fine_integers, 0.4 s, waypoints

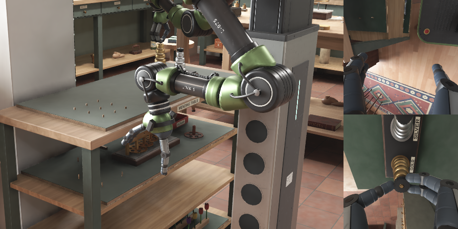R 660 -555 152, 0 2 -100, -7 100 2, 19, tips 0 -19 128, 12 17 130, -12 18 129. L 176 215 -8, 39 -2 -92, -92 5 -39, 126, tips 0 75 145, 12 -74 147, -12 -74 147. Base. Camera -633 1328 565, 52 -80 -31, -83 -55 3
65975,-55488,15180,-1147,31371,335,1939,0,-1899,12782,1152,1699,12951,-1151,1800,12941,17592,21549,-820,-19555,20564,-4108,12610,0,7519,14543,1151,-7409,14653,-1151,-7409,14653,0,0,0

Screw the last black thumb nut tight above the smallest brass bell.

65934,-55531,15290,9399,29958,38,518,0,-1816,12718,1151,1618,12880,-1152,1668,12880,17554,21530,-805,-19564,20567,-4130,12610,0,7519,14542,1151,-7410,14652,-1152,-7410,14652,2,-12,0
